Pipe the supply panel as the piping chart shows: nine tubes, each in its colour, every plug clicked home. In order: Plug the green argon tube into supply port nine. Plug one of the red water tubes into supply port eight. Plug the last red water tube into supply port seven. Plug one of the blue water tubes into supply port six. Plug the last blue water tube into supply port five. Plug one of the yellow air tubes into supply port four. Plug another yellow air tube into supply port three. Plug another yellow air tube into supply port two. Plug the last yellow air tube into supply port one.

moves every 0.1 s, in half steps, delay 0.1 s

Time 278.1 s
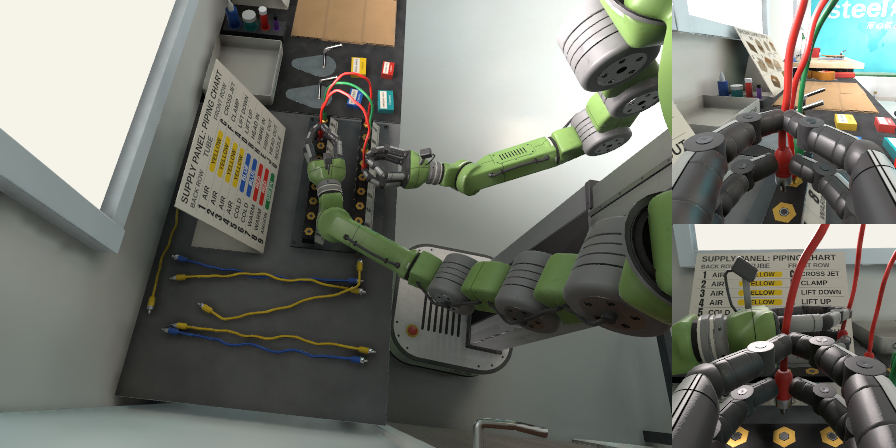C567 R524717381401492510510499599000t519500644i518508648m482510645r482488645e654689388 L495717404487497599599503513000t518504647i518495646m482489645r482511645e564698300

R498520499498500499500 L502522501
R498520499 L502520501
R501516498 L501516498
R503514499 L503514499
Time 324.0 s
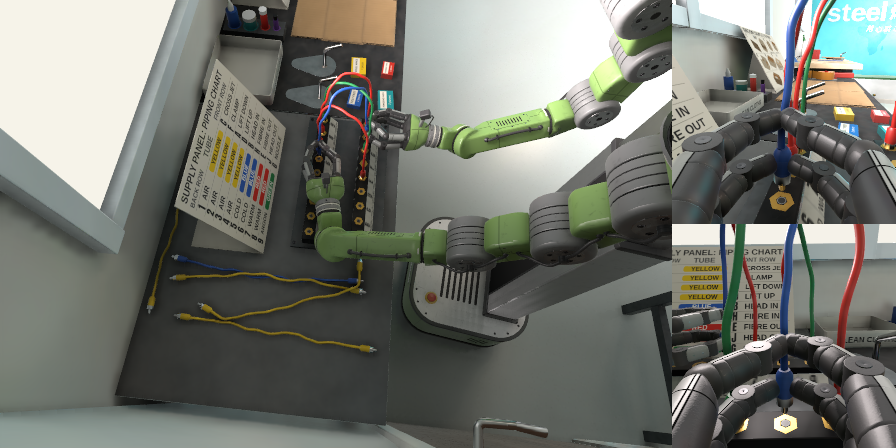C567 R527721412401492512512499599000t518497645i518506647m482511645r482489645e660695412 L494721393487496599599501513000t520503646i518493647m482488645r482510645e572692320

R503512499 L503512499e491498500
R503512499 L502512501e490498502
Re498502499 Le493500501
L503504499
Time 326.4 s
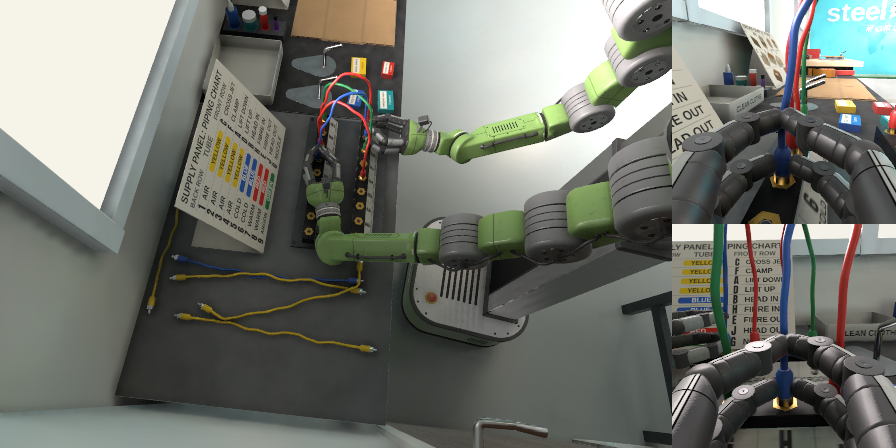C567 R527726412401490512512500599000t518498645i518506647m482511645r482489645e657698411 L494726393487495599599503513000t520503646i518493647m482488645r482510645e567691321

L502518501
R499508502 L502506501
R499496502 L502496501
R497494501 L501494503
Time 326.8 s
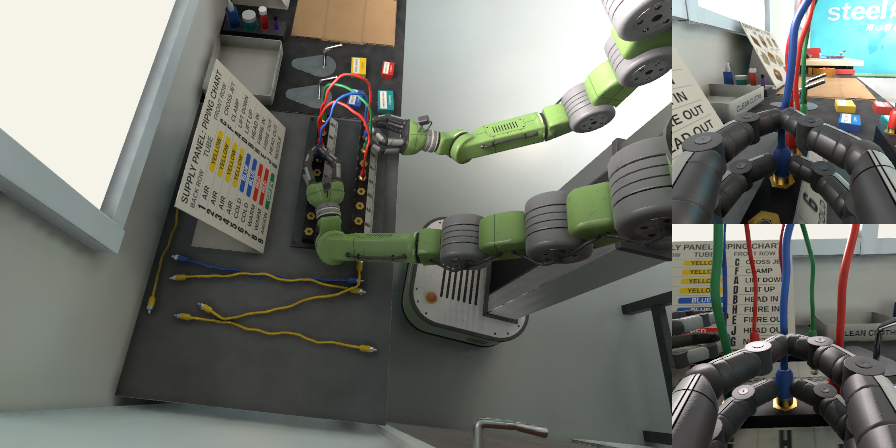C567 R527726412401491512512499599000t518498645i518506647m482511645r482489645e657698411 L494725393487495599599502513000t520503646i518493647m482488645r482510645e568691320

L502494501
hold
hold
Rt500528480i500458466m500459471r500540472 Lt498471479i500543465m500540472r500462472
Rt500512492i500476484m500476487r500524487 Lt498487491i500525483m500524487r500478488
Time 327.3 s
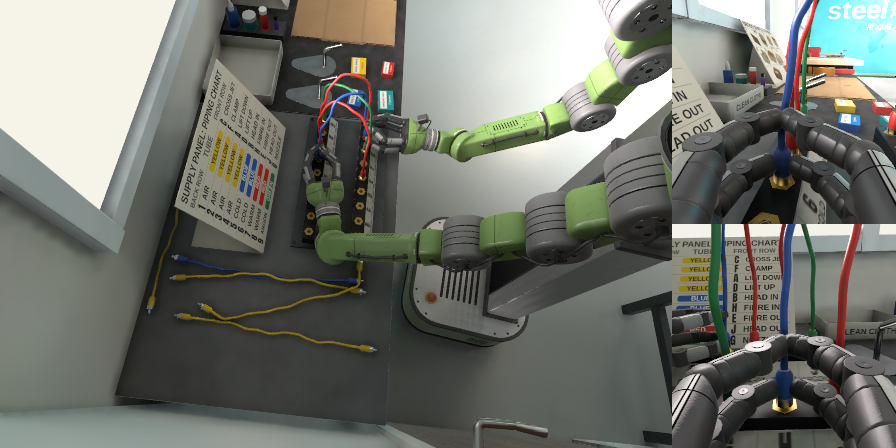C567 R527726413401492512512499599000t518498645i518506647m482511645r482489645e658697411 L494725393487496599599501513000t520503646i518493647m482488645r482510645e570692320

Rt500491500i500502498m500499499r500501499 Lt499508499i500499497m500502499r500500499
Rt500484501i500513500m500508501r500492501 Lt499515501i500488500m500493502r500509502
Rt500484502i500515501m500509501r500491501 Lt499516502i500485501m500492502r500509502
Rt500491502i500512502m500509502r500492502 Lm500492502r500509502
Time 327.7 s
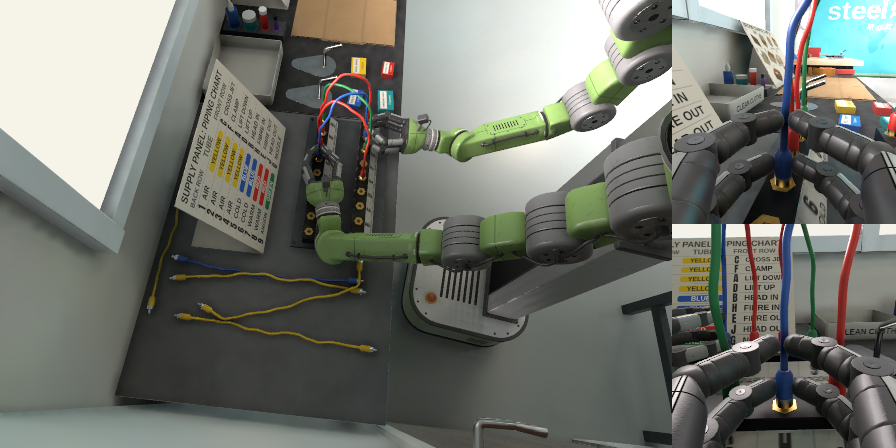C567 R527725413401492512512499599009t518486646i518511645m482515646r482485645e658697411 L494725393487496599599502513009t519513646i518489646m482485646r482515646e570692320

R503500499i500505501m500504501r500497501 Lt500503500i500495500m500497500r500504500
Ri500501500m500500501r500498501 Lr500501500
R513500499m500498500 L503500488i500501500r500499500
R536502499r500499500 L504498467500502500500t500499500m500501500
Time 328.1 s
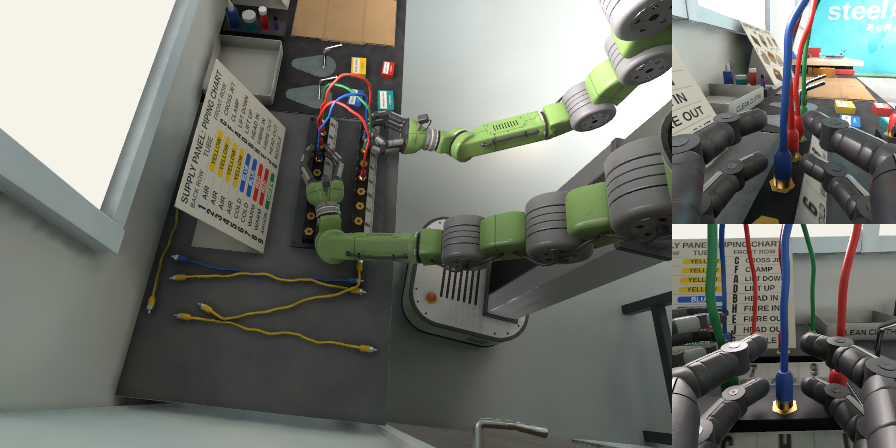C567 R527725413401492512512499599023t518481647i518519647m482520647r482480647e658697412 L494725394487496599599502513023t519520646i518480646m482480647r482520647e570692320

R557494491r500501500 L507494446497496503500r500499500
R571476475504498502500 L508486433491486505500
R564458461505496504500 L508478438486476507500
R542448451505494509500 L506470457483470508500
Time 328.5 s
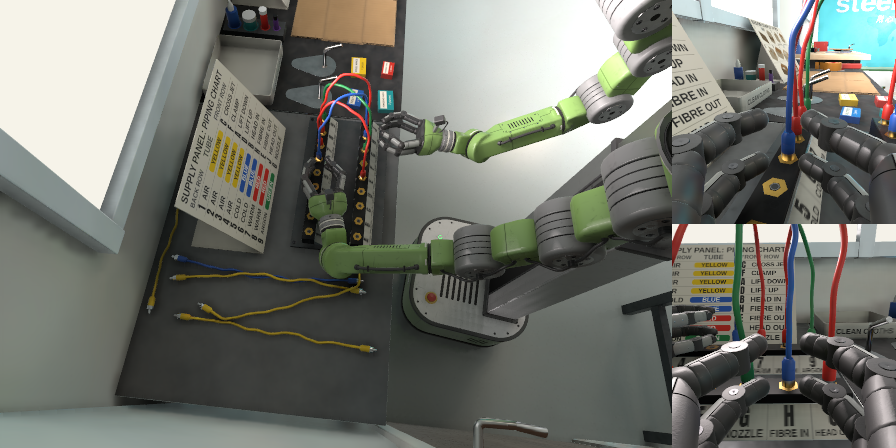C567 R539723409401492511511498599022t518481647i518519646m482519647r482481647e667693415 L494723382481500598598504519022t519519646i518481647m482481647r482520647e576695316

R520444446505494509500 L505470474482466510500
R509442445506492507500 L505474480484466510500
R506440443505492504500 L510482483484466510500
R505436445505492504500 L516490483483464508500
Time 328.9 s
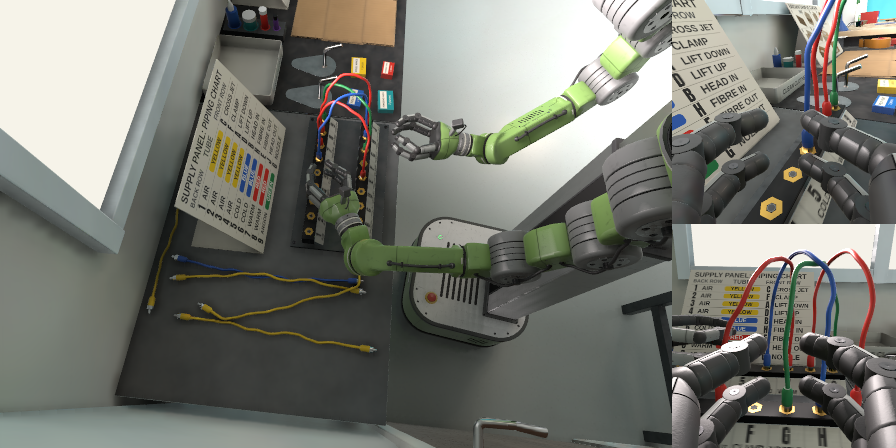C567 R543711398401487506506495600022t518481647i518519646m482519647r482481647e669689426 L495718376458510590590514541022t519519646i518481647m482481647r482520647e595698314

R505434445506492505500 L523496484483464508500
R504434447506492505500 L529498480485464509500
R503440451505492504500 L530496478487468509500
R503450460504494502500 L526494481489474510500
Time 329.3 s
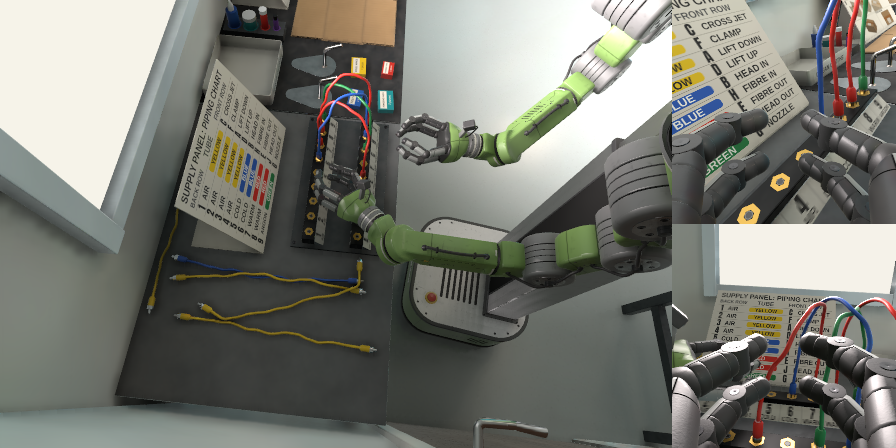C567 R544697387401484500501491600022t518481647i518519646m482519647r482481647e664687432 L499717372436518575576525560022t519519646i518481647m482481647r482520647e612698313

R502466472504496502500 L517494486492482507500
R501484487 L508496493
hold
L500500500
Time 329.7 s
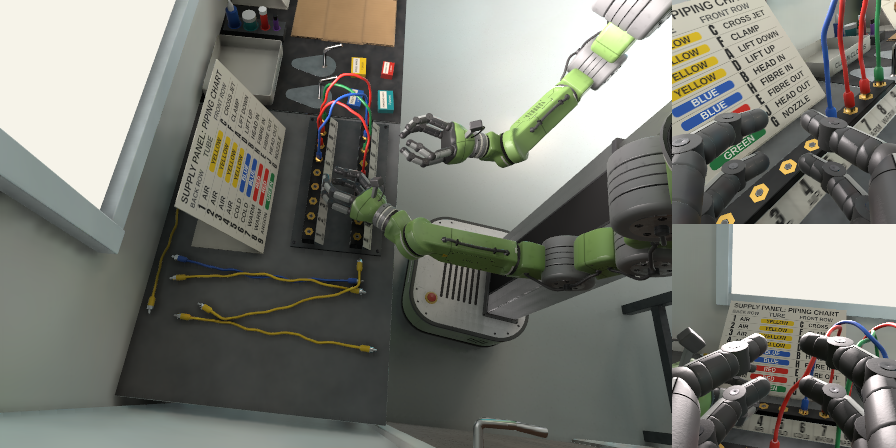C567 R544691382401483497499489599022t518481647i518519646m482519647r482481647e662686434 L502716369428518567568531566022t519519646i518481647m482481647r482520647e622697311

hold
hold
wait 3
B502500503
B508501511
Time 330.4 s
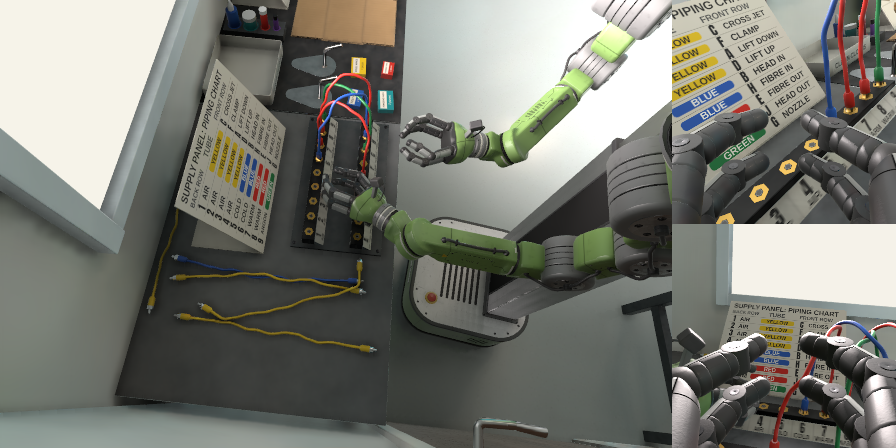C567 R544691382401483497499489599022t518481647i518519646m482519647r482481647e662686434 L502716369428518567569531566022t519519646i518481647m482481647r482520647e622697311

R500502500 B516502523
L496502500500500500500 B524504536
B532505548
B539507559
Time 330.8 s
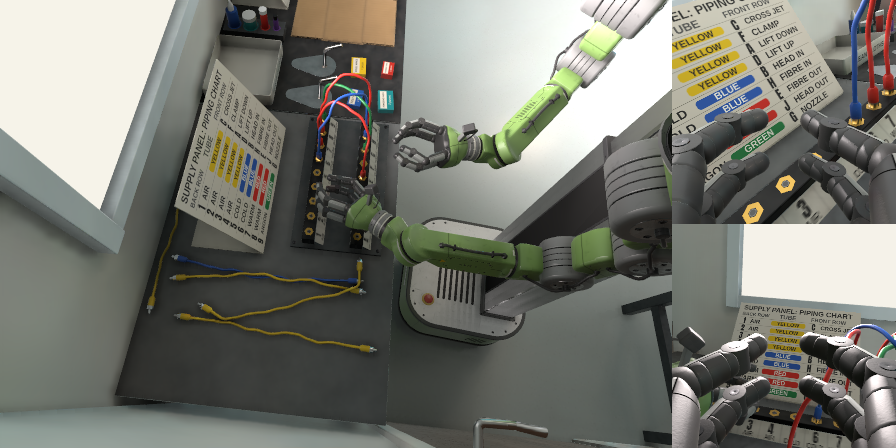C567 R538691377402483491493489599022t518481647i518519646m482519647r482481647e651686436 L496716361424518562564531570022t519519646i518481647m482481647r482520647e619697310

B545508567
B549509573
B552509577
B553510580
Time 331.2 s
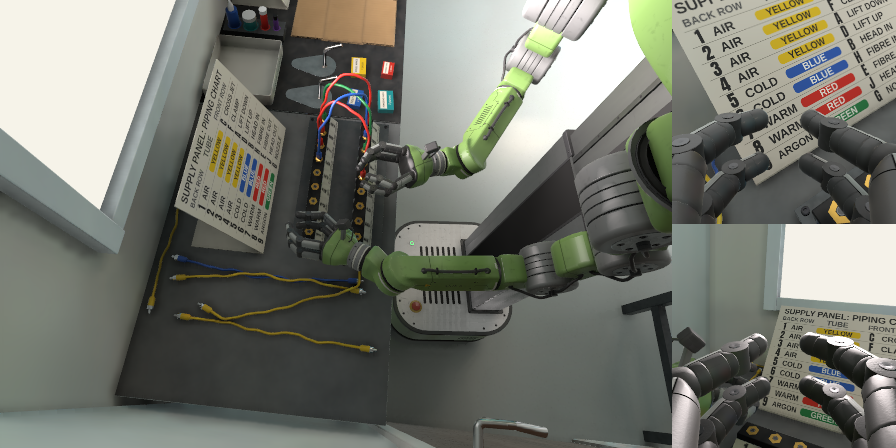C567 R517692358405483473474489596022t518481647i518519646m482519647r482481647e618686437 L479716335413518547550531581022t519519646i518481647m482481647r482520647e609697307

B553510580
B551510578
B548509573
B544508567
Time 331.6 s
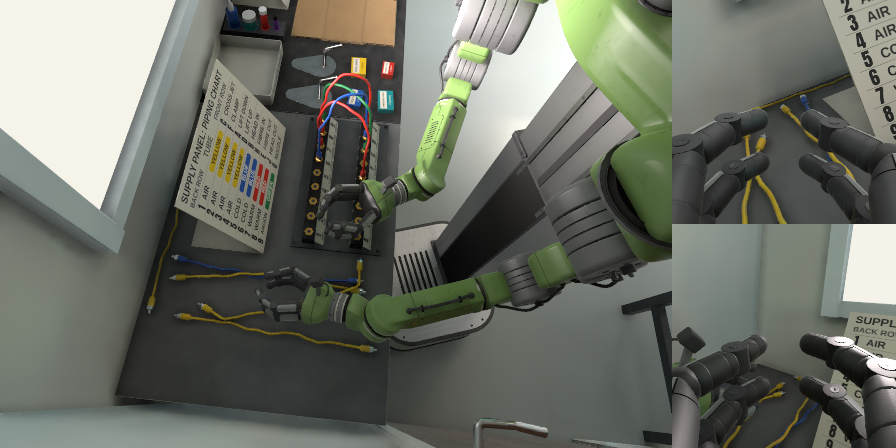C567 R497692329414483452453489588022t518481647i518519646m482519647r482481647e578686430 L465717298405518526530531590022t519519646i518481647m482481647r482520647e599697302

B539507558
B532505548
B525504537
B516502525
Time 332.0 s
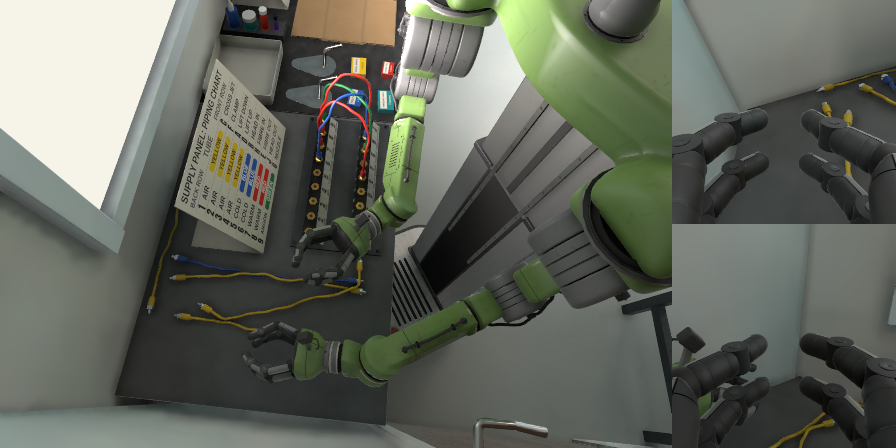C567 R487692305423483438439489578022t518481647i518519646m482519647r482481647e549686418 L461717268402518509514531594022t519519646i518481647m482481647r482520647e592697296

B508501512
hold
hold
hold
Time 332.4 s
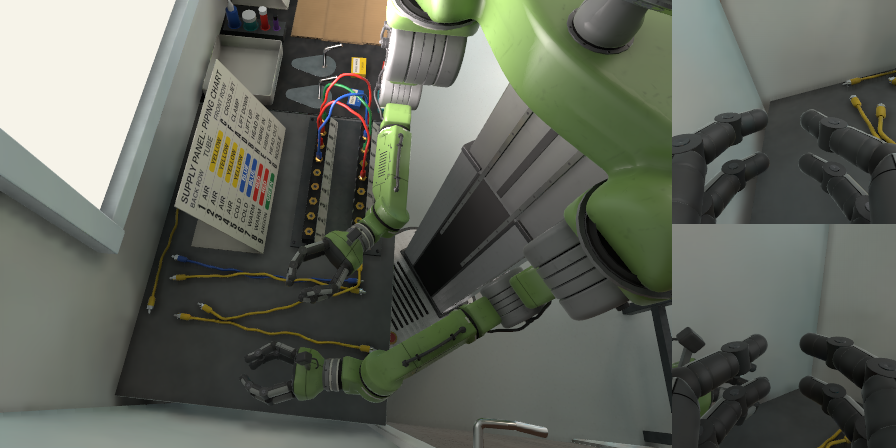C567 R485692298427483434435489575022t518481647i518519646m482519647r482481647e541686414 L461716261402518504510531595022t519519646i518481647m482481647r482520647e591697294

hold
hold
hold
hold
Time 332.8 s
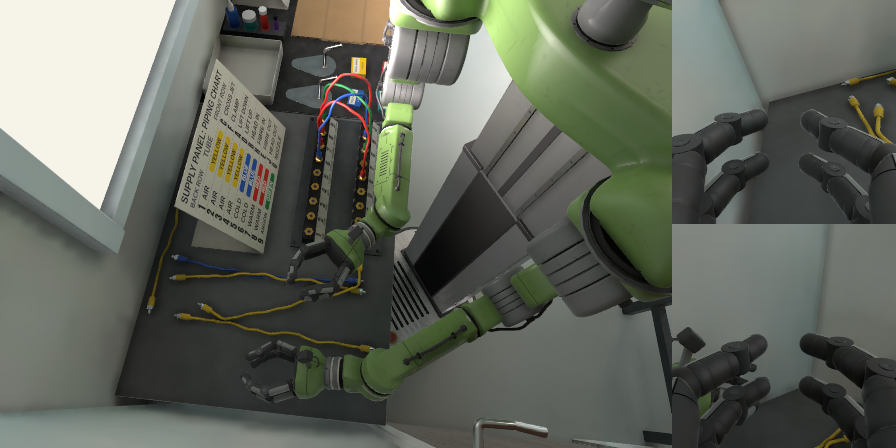C567 R486692299427483434435489575022t518481647i518519646m482519647r482481647e542686414 L462716261402518504510531595022t519519646i518481647m482481647r482520647e591697294

hold
R473514491505496502500t500502500i500499500m500498500r500502500 L501506511501500497500t500499500i500502500m500502500r500498500
R443530483512492503500t500504499i500497499m500495498r500504499e557528466 L500514522500500496500t500497499i500505498m500505498r500495498e502496499
R421546482520490499500t500507497i500491497m500490496r500510496 L499518527501502493500t500491497i500513495m500513495r500487495e505496497
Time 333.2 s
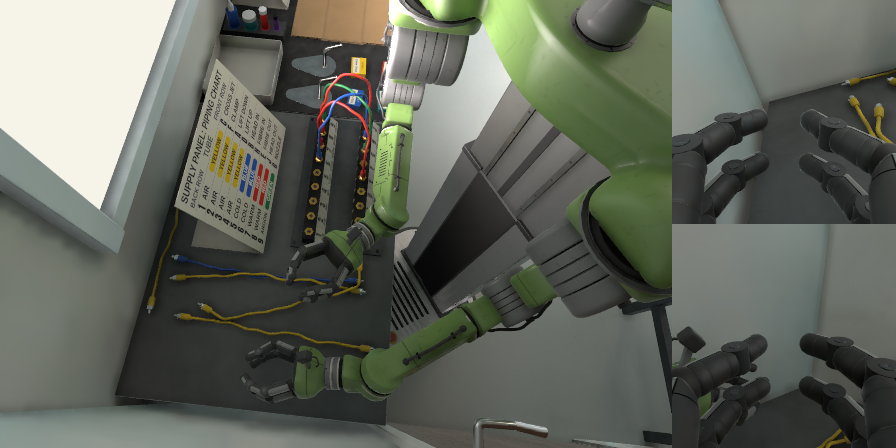C567 R484693298427484433434488574022t518481647i518519646m482519647r482481647e544686413 L461717262402519504510531595022t519519646i518481647m482481647r482519647e591697294

R413552488526490494500t500501500i500498500m500499500r500501500 L500520524501502493500t500498499i500503499m500503499r500497499
R412546493532488489500t500498501m500503501r500498501 L503520521500504491500t500495499i500508498m500508498r500492498
R419534492535486490500i500503502 L507524519499506489500t500504502i500494503m500493503r500506503
R427522491535484490500 L508522521498508487500
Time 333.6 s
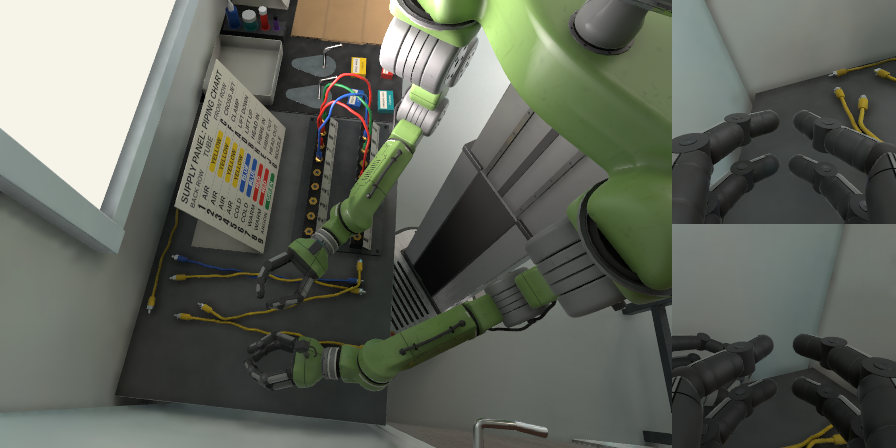C567 R467703294432497427429478567015t518484646i518515646m482514646r482485646e555692401 L461721267403524506513530595009t519514645i518489644m482489644r482512644e592696294

R438516490534484488500e474476437 L509522523497510488500
R452510492536484487500e467476449 L510518526494512487500e500494500
R462506494536486487500 L511516528494514487500e502500499
R472506498536484487500 L514512529494514487500
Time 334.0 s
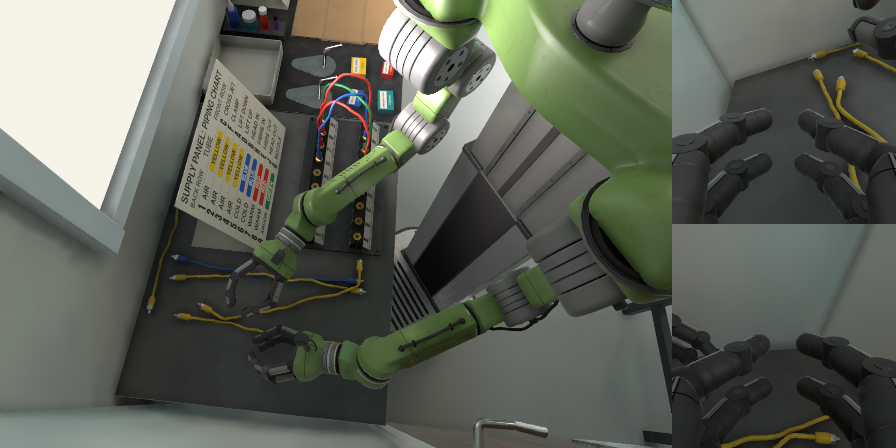C567 R454707291442520421420468551018t518483647i518517647m482517646r482483647e551689388 L463726272406532512522531593017t519517646i518484647m482483646r482516646e592694293

R479502499535484490500 L514508529494516487500
R480500501535482490500 L516504530493518486500
R477500498535482490500 L518500529491518486500
R469502490533480491500 L523500529491518486500
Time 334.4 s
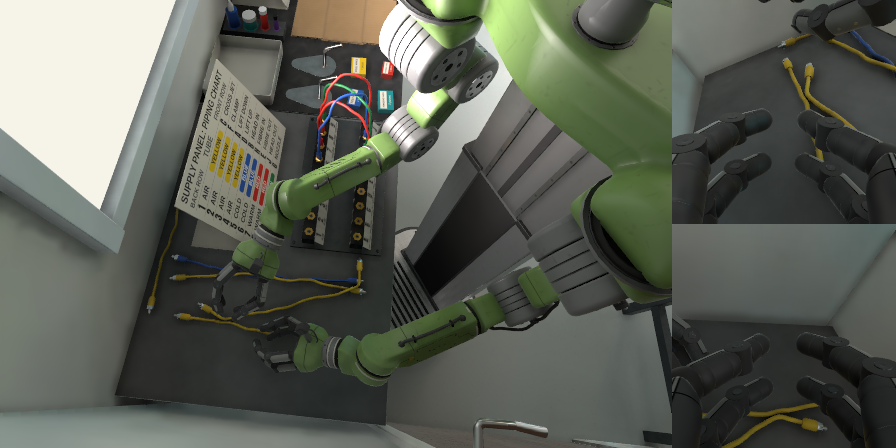C567 R449709291453544423412464533018t518483647i518517647m482517646r482483647e542685381 L466728278411542520535532588017t519517646i518484647m482483647r482517647e593694293

R463506487534480493500 L524500526492520484500
R455508484532478493500 L524498526492520484500
R450510484532478493500 L528498526490520485500
R449514491531476496500 L532498529489522485500
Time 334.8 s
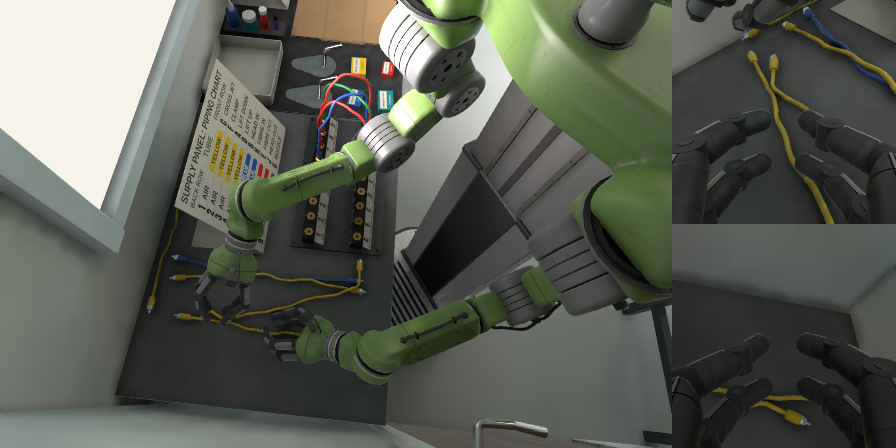C567 R441711288467564430407464511018t518483647i518517647m482517646r482483647e527682371 L471729284420552528550533580017t519517646i518483647m482483647r482517647e593692293

R452518496530476499500 L535498532488524484500
R456522501529474501500 L539498535489524481500
R461526503529472504500 L542496537489524481500
R469528508527472505500 L546498540487526482500
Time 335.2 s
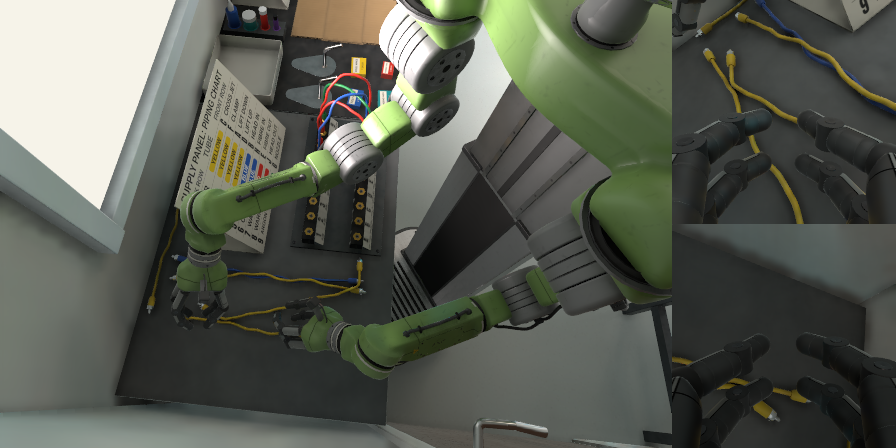C567 R431715287480578441407465486018t518483647i518517647m482517646r482483647e510676362 L478729290432564535566532568017t519517646i518483647m482483647r482517647e594690293

R476528509527472505500 L549498543484528481500
R484526512526472508500 L551498547483528479500
R493524514523472507500 L550496549485528478500
R502522519520472506500 L548496550485528478500
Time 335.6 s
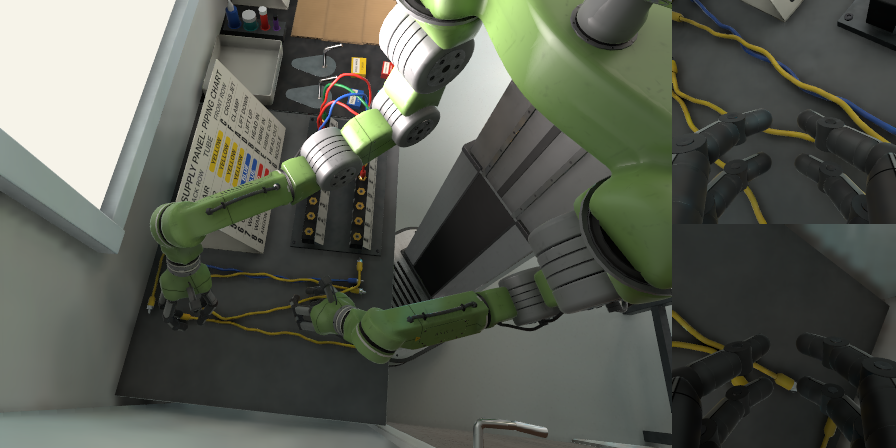C567 R425722289488588453414467460018t518483647i518517647m482517646r482483647e500672356 L489729299449577539581529551017t519517646i518483647m482483647r482517647e596688292

R509518518518472505500 L549498552485530478500
R513516518518472500500 L550498554483530479500
R514510515519472498500 L550498554485530478500
R515506513519472493500 L550496554485530478500
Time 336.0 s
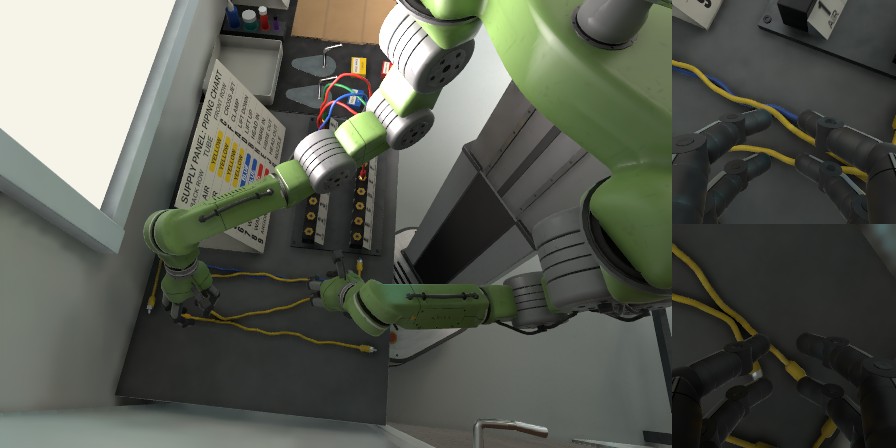C567 R426727293494593464426472439018t518483647i518517647m482517646r482483647e497671354 L499729310469587537593520530017t519517646i518483647m482483647r482517647e595685289

R515502508518470487500 L552494553485530478500
R511496504518472482500 L556490553486530480500
R509492500520474482500 L559488549487528482500
R508490498516478483500 L552488539489522485500e486492493
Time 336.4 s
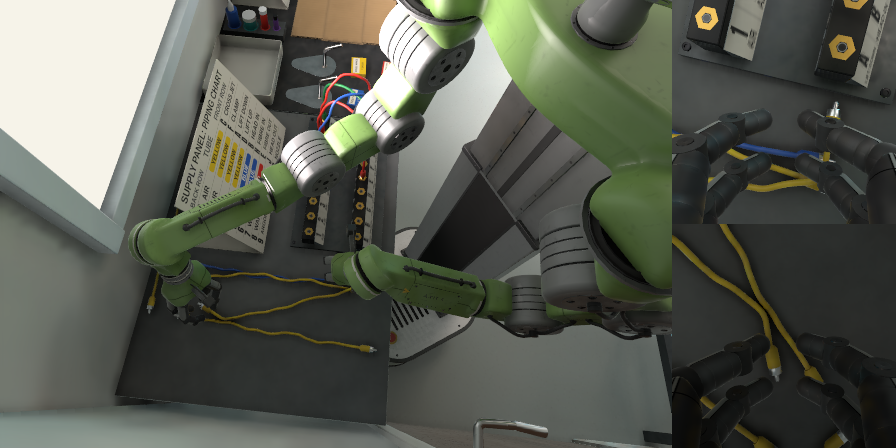C567 R429728295508597477439486422018t518483647i518517647m482517646r482483647e491665349 L510728320489594531599508509017t519517646i518483647m482483647r482517647e592682286

R508490498514484487500 L541488529492516488500e488498497
R505492502507490492500 L524492517497510493500
R503494501
hold
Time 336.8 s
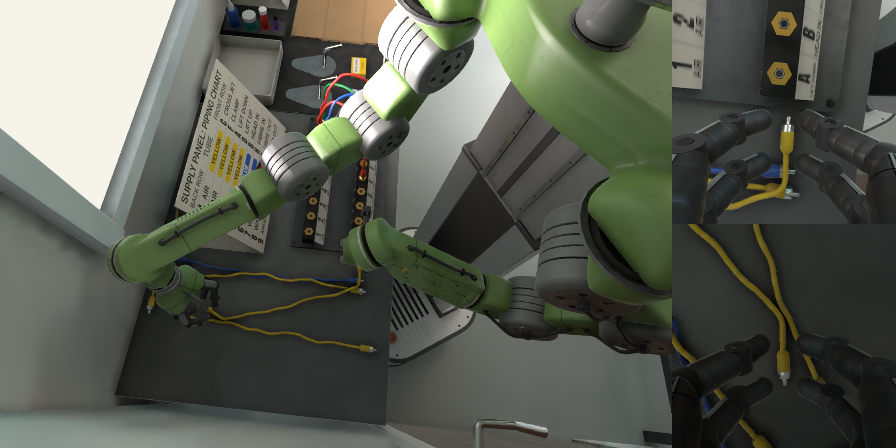C567 R431726295519597488449500414018t518483647i518517647m482517646r482483647e484658344 L519726326500597526600501496017t519517646i518483647m482483647r482517647e590680285

hold
hold
L503500501
R503516501 L503516501500502500500
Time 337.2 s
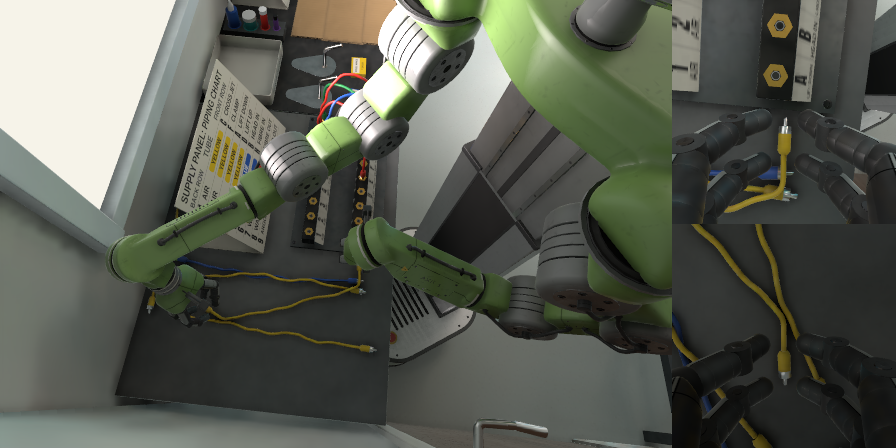C567 R431726295520597488449500414018t518483647i518517647m482517646r482483647e484658344 L519726326501597526600500496017t519517646i518483647m482483647r482517647e590680285

R503542501498502496500 L504544500
R504556500 L504558498500502500500
R503550501498500496500 L502550499500502500500
R503538501 L500538500
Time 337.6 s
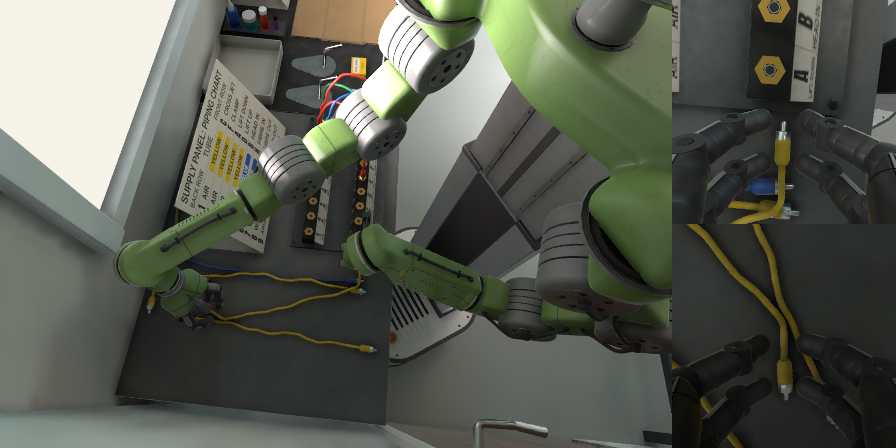C567 R431735295522597488448501414018t518483647i518517647m482517646r482483647e482660343 L519735326502597526600500494017t519517646i518483647m482483647r482517647e591683285

R503526501 L501526502
R503516501 L504516500
L503506501
hold
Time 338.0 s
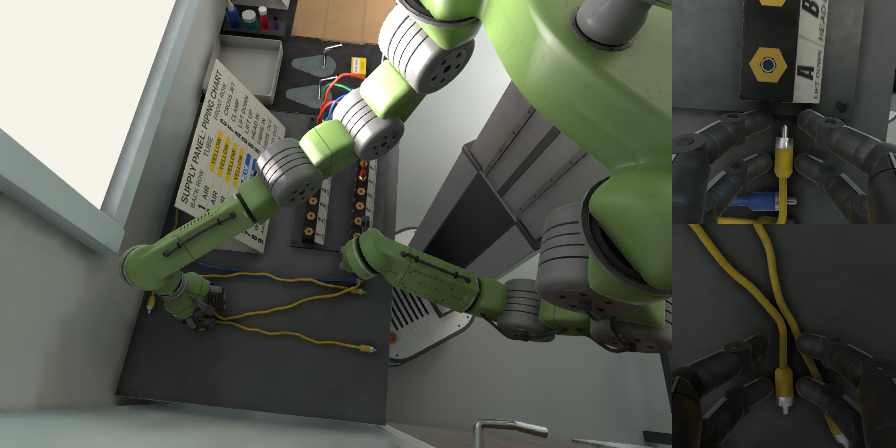C567 R431739295522597487448500414018t518483647i518517647m482517646r482483646e481662343 L519739326501597526600500494017t519517646i518483647m482483646r482516646e591685285

hold
Rt500506500i500495500m500496501r500504501 Lt500495500i500505500m500504500r500496500
hold
Rt500506500i500494500m500496500r500505500 Lt500495500i500505500m500504500
Rt500506500i500494500m500494500r500506500 Lt500495500i500505500m500504500r500496500
